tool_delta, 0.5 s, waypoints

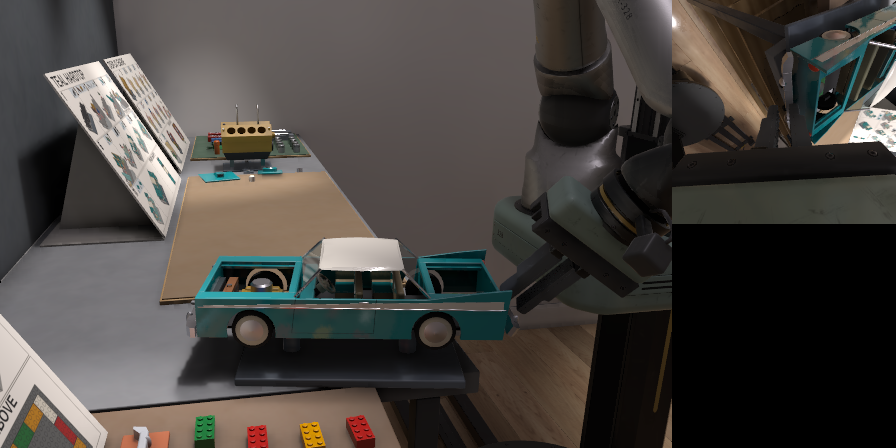R 185 252 569, -55 76 35, -81 -59 2, 12. Base. Camera 323, 0 30 95, 100 0 0

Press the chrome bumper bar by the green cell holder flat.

R502502505 B500500500
